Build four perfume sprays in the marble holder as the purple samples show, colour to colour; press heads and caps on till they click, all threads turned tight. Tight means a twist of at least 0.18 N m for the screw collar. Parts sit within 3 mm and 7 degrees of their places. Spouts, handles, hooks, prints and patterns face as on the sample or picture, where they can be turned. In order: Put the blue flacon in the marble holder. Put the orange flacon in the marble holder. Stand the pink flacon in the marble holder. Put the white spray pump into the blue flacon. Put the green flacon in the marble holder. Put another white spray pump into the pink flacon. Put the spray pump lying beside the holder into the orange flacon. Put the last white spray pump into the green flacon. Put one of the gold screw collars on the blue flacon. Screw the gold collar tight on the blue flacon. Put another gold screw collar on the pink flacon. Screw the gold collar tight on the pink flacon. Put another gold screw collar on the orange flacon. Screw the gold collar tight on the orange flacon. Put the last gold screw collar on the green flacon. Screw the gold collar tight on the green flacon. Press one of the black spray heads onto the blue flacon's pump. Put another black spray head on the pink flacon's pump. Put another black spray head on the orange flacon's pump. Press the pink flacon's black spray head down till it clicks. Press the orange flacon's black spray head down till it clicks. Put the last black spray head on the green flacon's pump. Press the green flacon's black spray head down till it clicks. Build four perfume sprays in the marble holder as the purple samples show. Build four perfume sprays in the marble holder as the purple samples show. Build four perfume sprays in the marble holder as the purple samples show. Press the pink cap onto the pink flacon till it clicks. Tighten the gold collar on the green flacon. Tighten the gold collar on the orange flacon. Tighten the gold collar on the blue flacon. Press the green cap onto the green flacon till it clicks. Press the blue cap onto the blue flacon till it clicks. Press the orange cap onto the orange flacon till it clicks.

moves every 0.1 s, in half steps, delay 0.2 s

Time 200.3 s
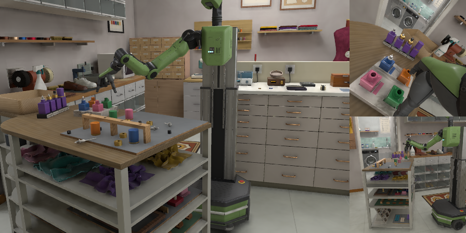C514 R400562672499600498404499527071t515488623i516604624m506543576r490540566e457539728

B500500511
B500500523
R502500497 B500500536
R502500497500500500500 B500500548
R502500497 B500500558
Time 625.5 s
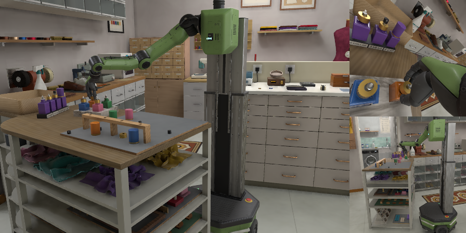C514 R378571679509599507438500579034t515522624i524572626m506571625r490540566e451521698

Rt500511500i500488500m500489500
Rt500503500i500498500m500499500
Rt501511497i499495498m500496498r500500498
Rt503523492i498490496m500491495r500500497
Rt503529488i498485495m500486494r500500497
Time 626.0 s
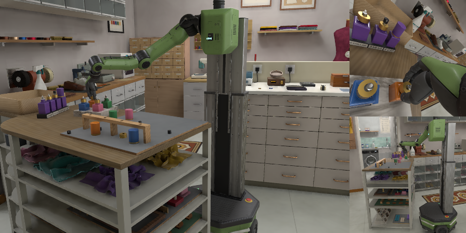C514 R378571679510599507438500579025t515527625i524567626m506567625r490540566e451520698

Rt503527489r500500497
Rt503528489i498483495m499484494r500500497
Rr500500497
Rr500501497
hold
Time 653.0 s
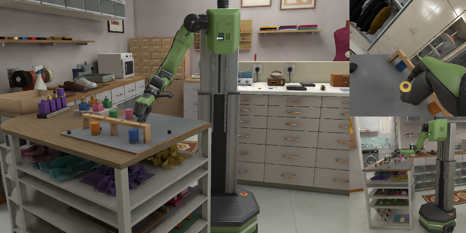C514 R462580559474593473476466409014t515527624i516566625m506545563r490542556e483546668

R497498508492526473500
R497498508492528473500
R499496509492528473500
R497496508492528473500
R496498509491528474500
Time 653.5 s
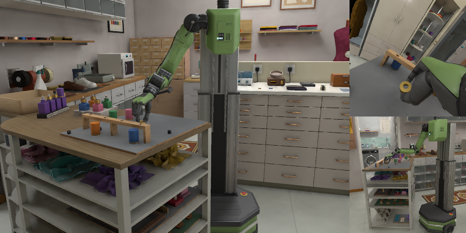C514 R463580561491595470447470421014t515527624i516566625m506545563r490542556e482545669

R496498509491528474500
R496500509491528474500
R496500509491530474500
R496502509490528476500
R495504507492526477500t502514497i501488497m500501499r500501500
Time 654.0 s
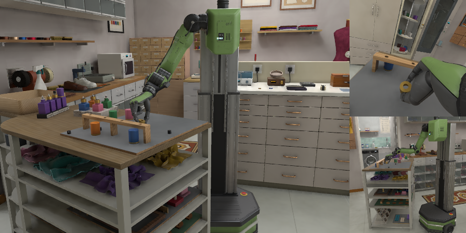C514 R462579563505593463423480439014t515527624i516566625m506545563r490542556e480544670

R495506507494524481500
R495508507494520484500
R495510507495516487500
R497512505495514489500
R497510505497512491500
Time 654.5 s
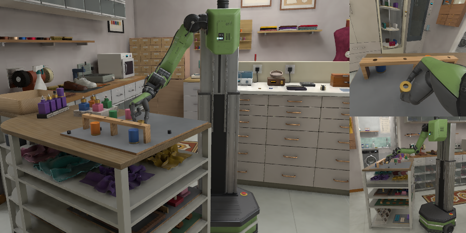C514 R461580564513588455409493459014t516528624i515567625m506545562r490543556e480544671

R498508503497508493500
hold
hold
hold
R500502500
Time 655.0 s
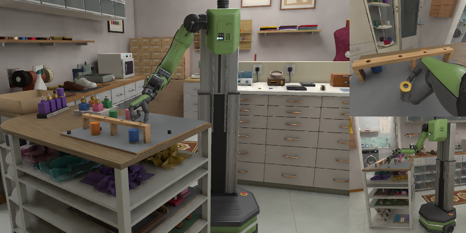C514 R461583565516586451406498467014t516528624i515567625m506545562r490543556e480545672

R500506500
R500508500
R502508501t500512497i502486497
R502508501500500500500
R502510501
R501510498500500500500
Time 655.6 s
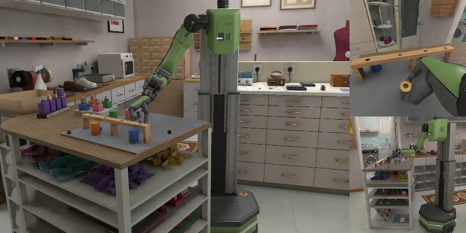C514 R461584565516586451406499466014t516528624i515566626m506545562r490543556e480545672

R501510498
R500510500500500500500
R500510500
R500510500500500500500
R500508500
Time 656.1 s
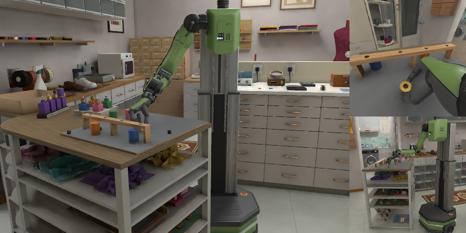C514 R461587565517586452406499466014t516527624i515566626m506545562r490543556e481545672

R502506501500500500500
R502504501
hold
hold
R500502500t500506498i501493498
Rt499500500i499500500
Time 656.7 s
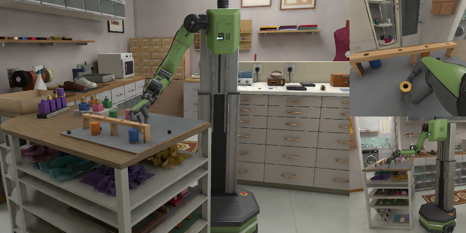C514 R461588565517586452406500466014t516527624i515566626m506545562r490543556e482545672

Rt500499500i500502500
Rt500498500i500503500
Rt500497500i500504500
Rt500492500i500509500m500499503r500499502
Rt499490500i500509500m500498507r500499505
Rt499491500i500508500m500498507r500499505
Rt498494500i499505500m500499507r500499505
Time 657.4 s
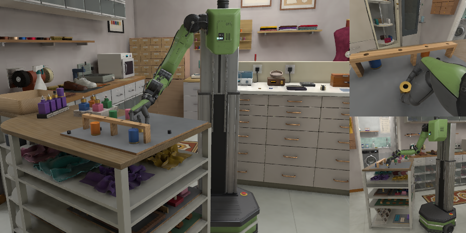C514 R461588565517586452406500466019t516524624i515570626m506545563r490543557e482545672

Rt498495500m500500505r500499505
Rt498496500r500499504
Rt499502500i500498500
Rt500509499i501492499m500500499r500500499
Rt500514498i501487498m500500497r500500497
